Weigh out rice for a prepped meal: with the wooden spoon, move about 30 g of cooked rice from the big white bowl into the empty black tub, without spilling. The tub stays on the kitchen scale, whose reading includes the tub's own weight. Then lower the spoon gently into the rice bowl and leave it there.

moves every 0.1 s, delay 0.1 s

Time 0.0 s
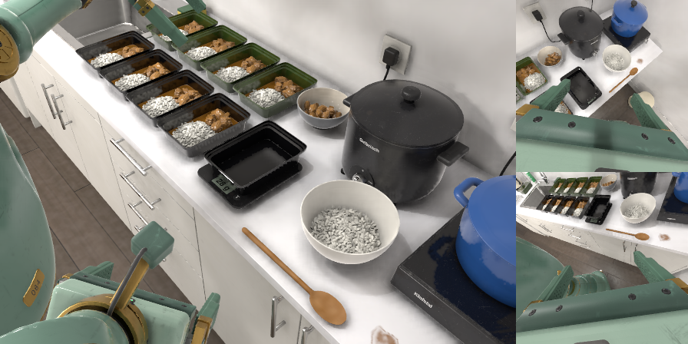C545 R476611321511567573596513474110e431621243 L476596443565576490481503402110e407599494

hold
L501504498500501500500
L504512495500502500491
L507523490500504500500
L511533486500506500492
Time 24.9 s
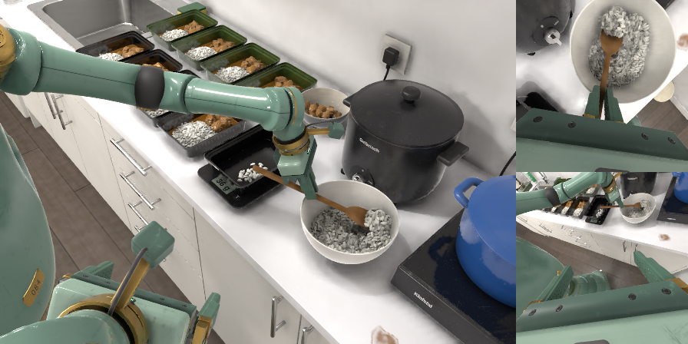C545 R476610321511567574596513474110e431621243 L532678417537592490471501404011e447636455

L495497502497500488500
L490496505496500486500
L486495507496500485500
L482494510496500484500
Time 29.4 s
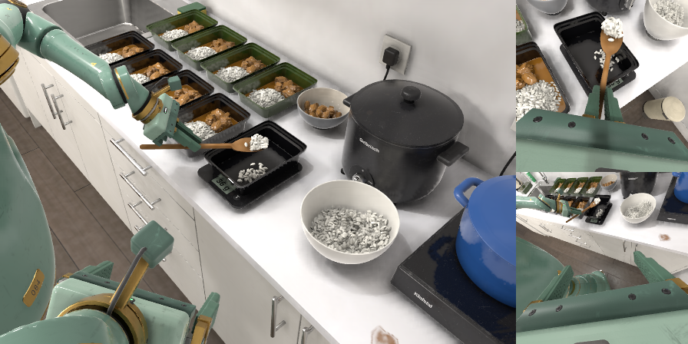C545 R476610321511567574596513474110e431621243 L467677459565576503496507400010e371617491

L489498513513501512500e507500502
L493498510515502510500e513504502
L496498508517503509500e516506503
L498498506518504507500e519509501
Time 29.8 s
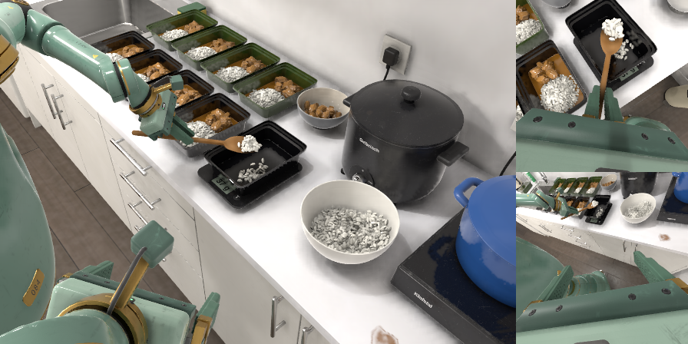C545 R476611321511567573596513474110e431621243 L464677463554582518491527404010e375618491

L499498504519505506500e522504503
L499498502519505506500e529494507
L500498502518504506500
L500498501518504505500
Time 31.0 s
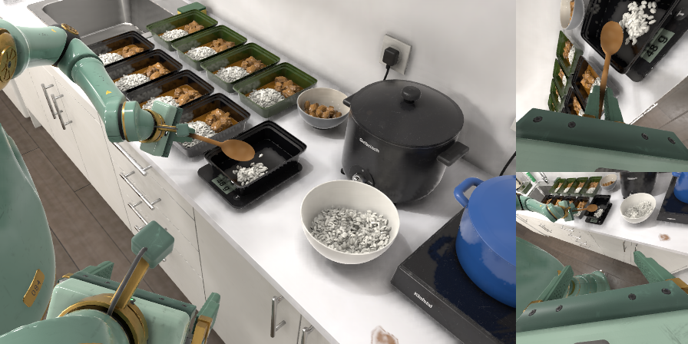C545 R476610321511567573596513474110e431621243 L464675464546564561466576445010e395630488

hold
L499500500501500500500
hold
hold
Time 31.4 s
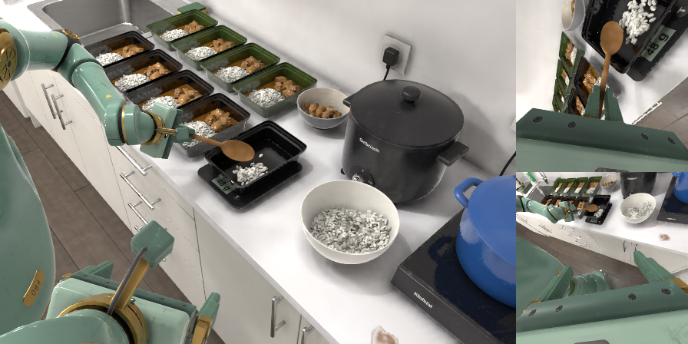C545 R476610321511567573596513474110e431621243 L464676464546563563465578447010e395632487

L500499500
L500498500499500500500
L502493498496499501500
L505487497493498502500
L509480495488497503500
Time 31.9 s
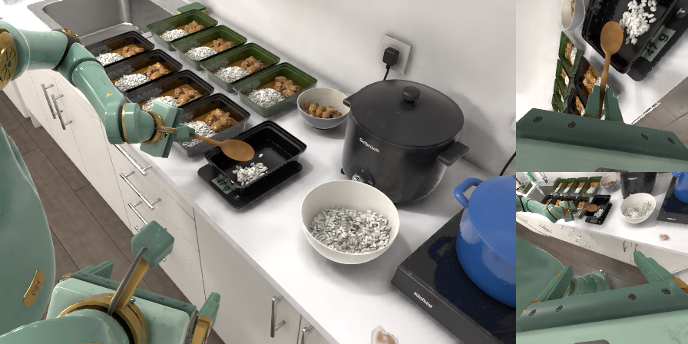C545 R476610322511567573596513474110e431621243 L465674464545566561465575444010e396632487

L512474494485496504500
L513471492483495505500
L515470490482495505500
L520474486483495506500
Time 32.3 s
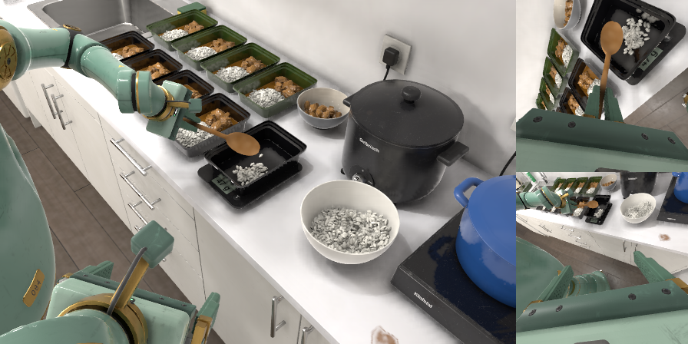C545 R476610321511567573596513474110e431621243 L469665461538578550464562430010e400630488

L525478480485496506500
L532484473487496507500
L537488467488497507500e554491484
L541490464489498507500e555487480
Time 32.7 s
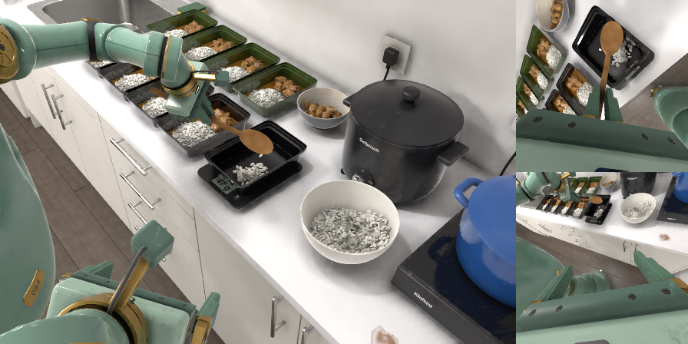C545 R476610322511567573596513474110e431621243 L481655452525591532464540415010e423624484

L543490463489498507500e552485477
L543491462488497508500e550483473
L543492463488497508500e546484469
L541495464489497507500
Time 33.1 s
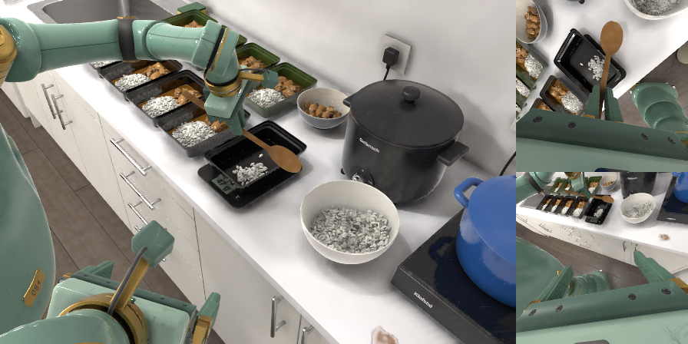C545 R476610321511567573596513474110e431621243 L498651436512598518464522409010e444617472

L538499465491497507500
L529508469493497508500e530496465
L521517473494497508500e522500469
L514525478496497507500
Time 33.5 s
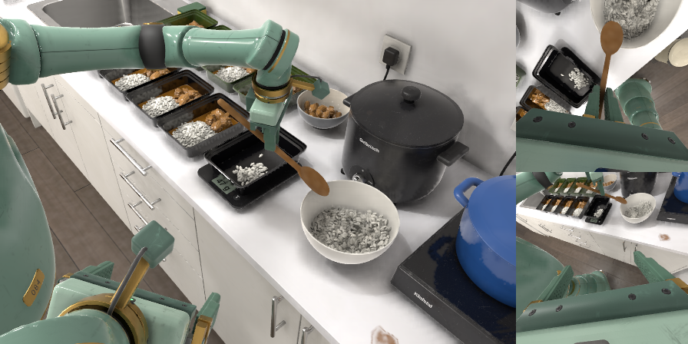C545 R476611321511567573596513474110e431621243 L512652422499600507467507406010e456615457

L510530482498497506500
L510530487499498504500
L512527491
L513525494
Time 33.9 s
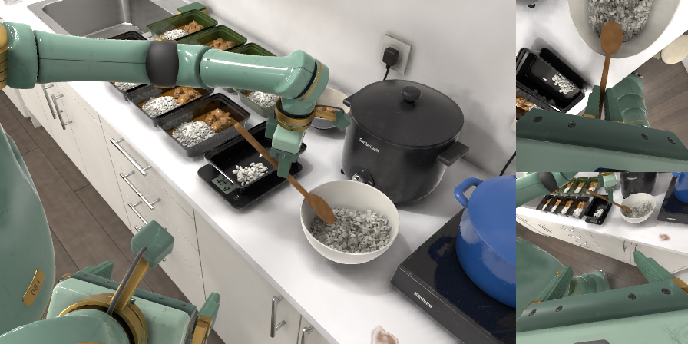C545 R476610321511567573596513474110e431621243 L517663416490599504470501405010e460620446

L513523495
L513521496500500497500
L512520497500500496500
L509517498499500494500
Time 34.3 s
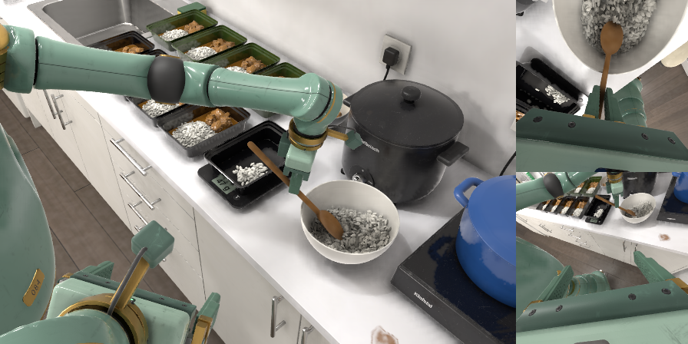C545 R476610321511567573596513474110e431621243 L523671413492600503470501405010e461623440

L507514498498500492500
L506511499498500490500
L505508499498500490500
L505507499498500490500
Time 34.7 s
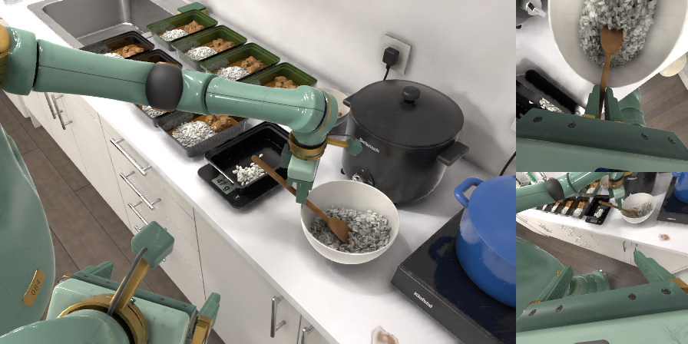C545 R476610321511567573596513474110e431621243 L526676412504600500470501405011e458628443

L506505498497500489500
L506504498497500489500
L505503499497500489500
L504502499497501490500
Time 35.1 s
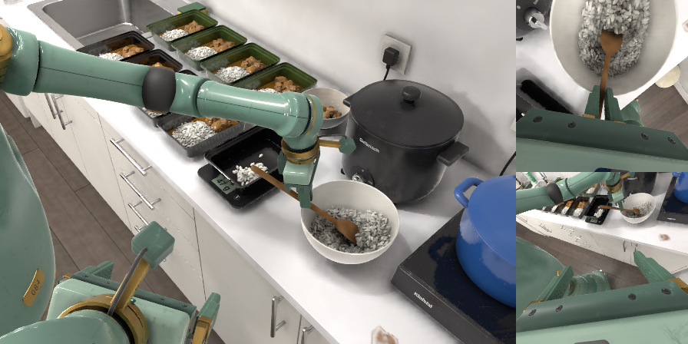C545 R476610321511567574596513474110e431621243 L529679412518598496471502404011e454632447

L504501499497500490500
L504501499497500489500
L504500499497500489500
L501498499497500489500
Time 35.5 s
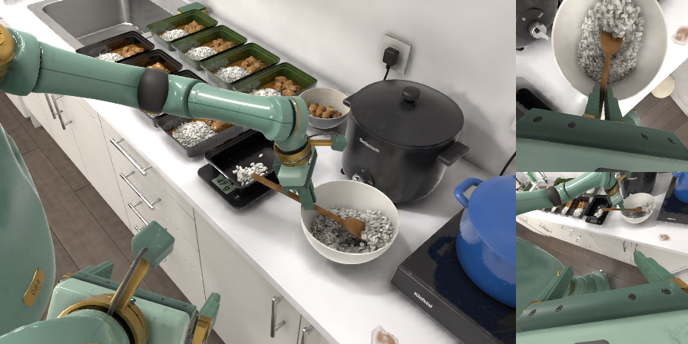C545 R476610321511567574596513474110e431621243 L531679411532594492470502405011e449635452

L499498500497500490500
L497497502497500489500
L495495504497500487500
L490494508496500486500
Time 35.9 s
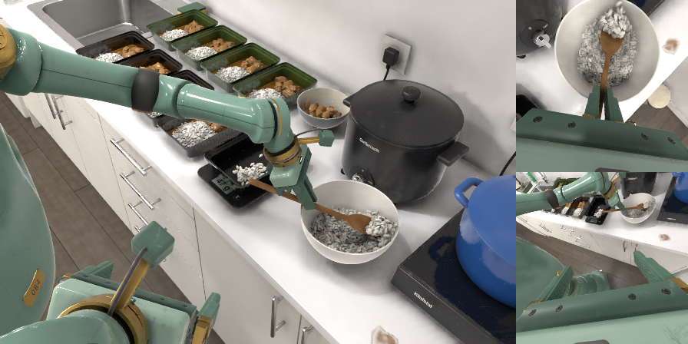C545 R476610321511567574596513474110e431621243 L530678411546588487471502404011e443638458

L486494513496500486500
L483493518496500486500
L482493521496500486500
L485495519497500489500
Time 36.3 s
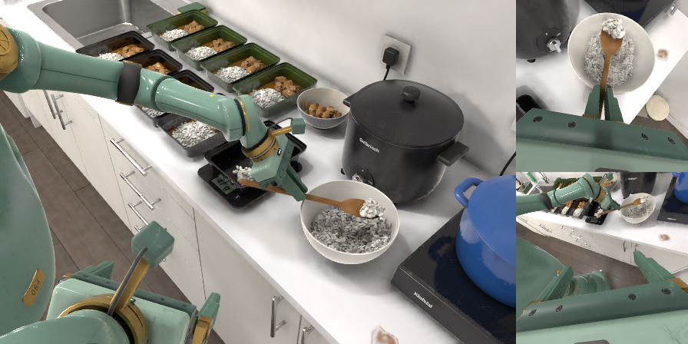C545 R476610321511567574596513474110e431621243 L525676418563575482471502404010e429639471

L489496514498501492500
L494498507
L497499503499500498500
hold
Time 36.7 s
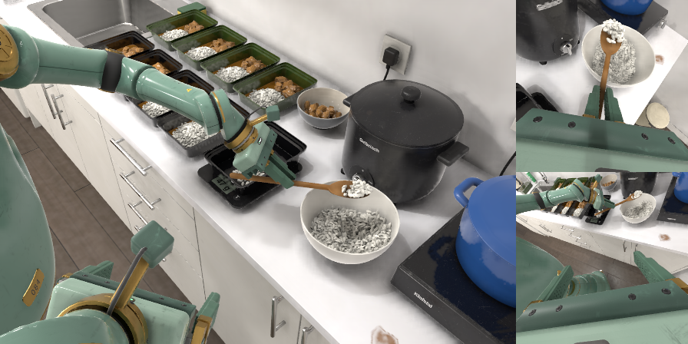C545 R476610321511567574596513474110e431621243 L521674423570568479471501404011e423638475

hold
L500500500501500500500
hold
hold
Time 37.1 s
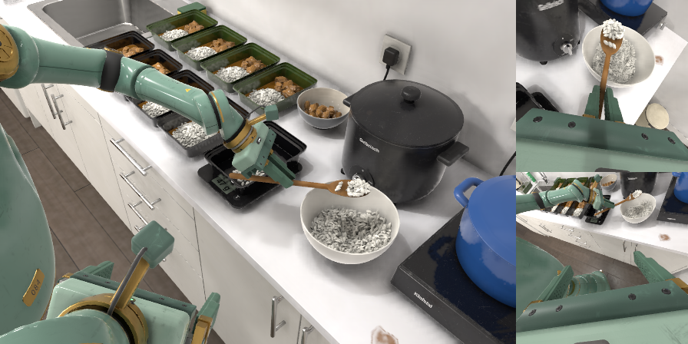C545 R476610322511567573596513474110e431621243 L521675423570568480471502404011e423638475

hold
hold
hold
L497499501
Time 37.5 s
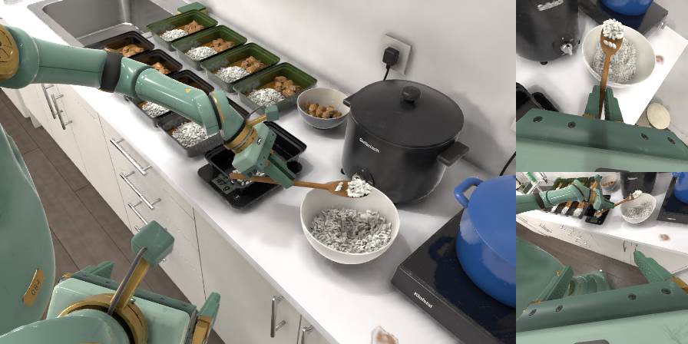C545 R476610321511567573596513474110e431621243 L521675423570568480471502404011e423638475

L494500503500499500500
L490500506
L487500508499498500500
L485500509499498500500
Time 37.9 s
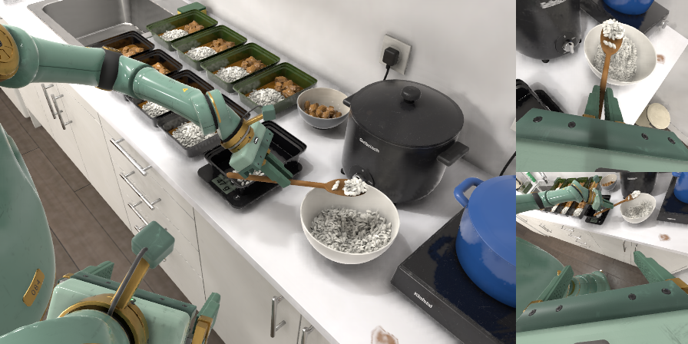C545 R476610321511567574596513474110e431621243 L519675424571568481472502404011e421637477

L483501509500498500500e485497509
L482501510500497500500
L482501510
L482500511500497500500
